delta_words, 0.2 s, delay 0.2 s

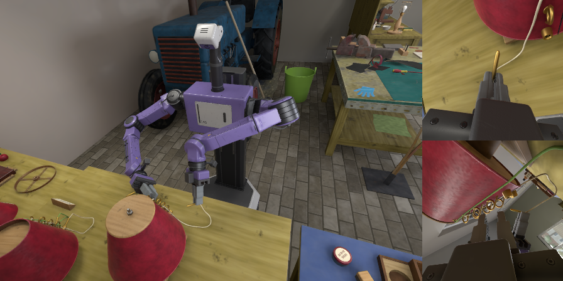R -294 670 535, 60 -8 -79, 57 74 35, 17. L -102 661 490, -5 84 -54, -60 41 69, 5. Base. Camera 787, -5 61 79, 100 8 0

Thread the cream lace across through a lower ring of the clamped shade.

R up 1 tipright 1 L left 44 up 22 away 4 tipnear 17 cw 18 tipright 27 close 5 B500500500
